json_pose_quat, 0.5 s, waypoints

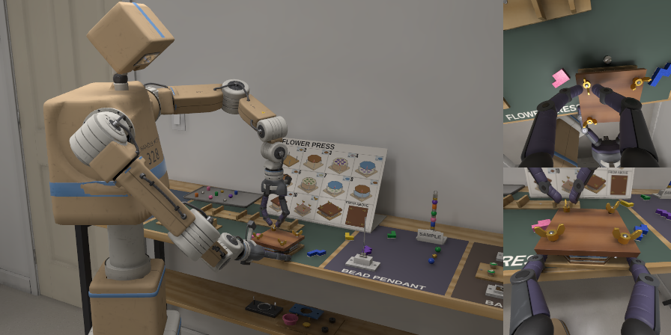R 406 133 11, 54 75 -38, 81 -59 0, 118, tips 0 -68 146, 0 67 147. L 426 235 71, 0 -1 -100, 79 -62 0, 13, tips 0 15 146, 0 -14 146. Base. Camera 337 -1414 692, 1 97 -26, 100 -1 -1
{"right": {"position": [0.406, 0.133, 0.011], "rotation": [0.254, -0.740, -0.378, -0.496], "gripper": 0.118, "thumb": [0.000, -0.068, 0.146], "index": [0.000, 0.067, 0.147]}, "left": {"position": [0.426, 0.235, 0.071], "rotation": [0.003, 0.900, 0.437, -0.001], "gripper": 0.013, "thumb": [0.000, 0.015, 0.146], "index": [0.000, -0.014, 0.146]}, "base": [0.000, 0.000, 0.000]}

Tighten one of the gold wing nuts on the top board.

{"right": {"rotation": [0.255, -0.739, -0.379, -0.495], "gripper": 0.103, "thumb": [0.000, -0.047, 0.149], "index": [0.000, 0.033, 0.150]}, "left": {"position": [0.426, 0.235, 0.079], "rotation": [-0.001, 0.497, 0.868, 0.000], "gripper": 0.014, "thumb": [0.000, 0.016, 0.146], "index": [0.000, -0.015, 0.146]}}
